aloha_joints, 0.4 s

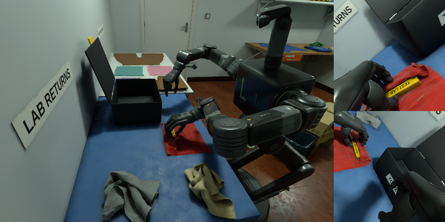R joints 134 85 -120 128 88 -56 13, 416 -291 112, -1 0 -100, 85 53 0, 36, tips 15 11 124, 15 82 126, 7 43 74, -10 40 66, -22 39 59. L joints 96 16 -107 122 25 -92 108, 459 -25 31, 30 -4 -95, -95 9 -31, 34, tips 15 -23 124, 21 -71 125, 4 -71 125, -13 -72 122, -28 -74 110. Torso joints 187. Base. Camera 643 629 577, -19 -82 -53, -98 19 5
[1.677, 0.273, -1.860, 2.132, 0.439, -1.609, 1.888, 0.35, 0.015, -0.023, 0.124, 0.021, -0.071, 0.125, 0.004, -0.071, 0.125, -0.013, -0.072, 0.122, -0.028, -0.074, 0.110, 2.341, 1.480, -2.103, 2.235, 1.535, -0.971, 0.219, 0.38, 0.015, 0.011, 0.124, 0.015, 0.082, 0.126, 0.007, 0.043, 0.074, -0.010, 0.040, 0.066, -0.022, 0.039, 0.059, 0.187, 0.000, 0.000, 0.000]

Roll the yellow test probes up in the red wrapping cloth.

[1.671, 0.270, -1.869, 2.125, 0.428, -1.604, 1.893, 0.35, 0.015, -0.022, 0.124, 0.021, -0.071, 0.125, 0.004, -0.071, 0.125, -0.013, -0.072, 0.122, -0.028, -0.075, 0.110, 2.341, 1.479, -2.103, 2.234, 1.534, -0.971, 0.219, 0.38, 0.015, 0.012, 0.124, 0.015, 0.082, 0.126, 0.007, 0.043, 0.074, -0.010, 0.040, 0.066, -0.021, 0.039, 0.059, 0.188, 0.000, 0.000, 0.000]
